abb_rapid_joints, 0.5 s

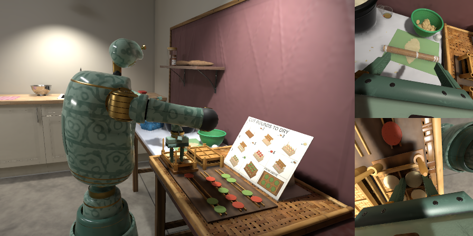R joints 91 19 -104 114 -132 95 159, 369 -37 95, -1 -1 -100, -100 0 1, 42. L joints 39 98 -52 136 39 -50 -90, 461 403 203, 77 4 -64, 5 -100 -1, 110. Torso joints 289. Base. Camera -45 -1102 563, 35 91 -21, 93 -35 3
T_ROB_R: MoveAbsJ [90.9,19.1,-103.5,114.0,-132.2,95.0,158.6], vmax, fine, tool0;
T_ROB_R: g_MoveTo 41.7;
T_ROB_L: MoveAbsJ [38.8,97.7,-52.2,135.5,38.6,-50.4,-90.2], vmax, fine, tool0;
T_ROB_L: g_MoveTo 110.0;
Set_torso [289.5];
Set_base [0.0,0.0,0.0];

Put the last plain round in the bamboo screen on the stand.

T_ROB_R: MoveAbsJ [90.9,19.2,-103.5,114.0,-132.1,95.0,158.5], vmax, fine, tool0;
T_ROB_R: g_MoveTo 59.9;
T_ROB_L: MoveAbsJ [38.8,97.7,-52.3,135.5,38.6,-50.4,-90.2], vmax, fine, tool0;
Set_base [0.1,-0.2,0.0];
